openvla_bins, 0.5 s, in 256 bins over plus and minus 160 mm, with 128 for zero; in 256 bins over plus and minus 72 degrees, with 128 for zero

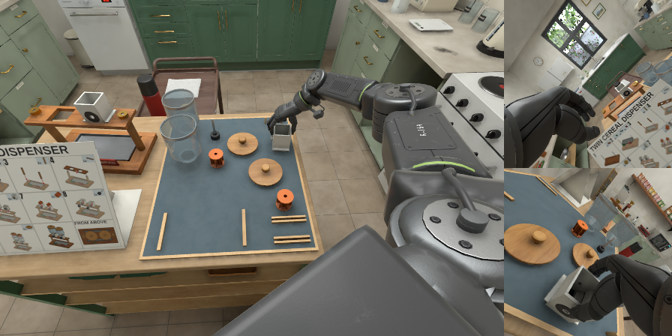R 105 -127 801, 0 62 79, -100 -5 4, 54, tips 13 6 105, 20 72 105, 5 72 105, -8 35 47, -18 35 43. L -557 -36 255, -10 28 95, 1 96 -29, 16, tips 13 -25 105, 20 -53 105, 5 -54 106, -8 -34 55, -18 -33 50. Base. Head -33 52. Camera 635, 0 -61 -79

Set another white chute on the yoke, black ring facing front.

115 109 88 129 137 139 124 128 128 128 128 128 128 128 128 128 128 128 128 128 128 128 128 128 128 128 128 128 53 128 128 128 128 128 128 128 128 128 128 128 128 128 128 128 128 128 128 128 128
